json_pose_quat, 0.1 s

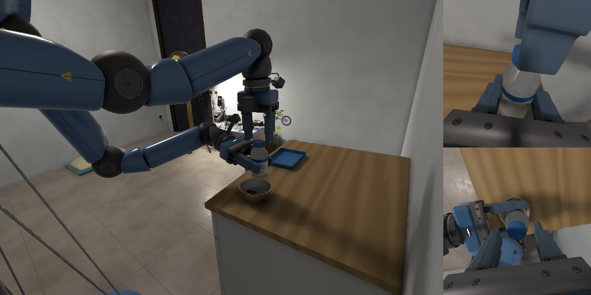R 646 142 188, 1 0 -100, 70 -72 1, 54. L 652 136 108, 61 -75 -26, -77 -64 0, 48. Camera 501 -415 386, 7 93 -36, 99 -11 -8
{"right": {"position": [0.646, 0.142, 0.188], "rotation": [0.001, 0.927, 0.376, 0.006], "gripper": 0.054}, "left": {"position": [0.652, 0.136, 0.108], "rotation": [0.260, 0.718, -0.338, 0.550], "gripper": 0.048}}

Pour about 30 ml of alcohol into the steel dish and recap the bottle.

{"right": {"position": [0.645, 0.134, 0.213], "rotation": [-0.002, 0.926, 0.376, 0.036]}, "left": {"position": [0.654, 0.136, 0.108], "gripper": 0.042}}
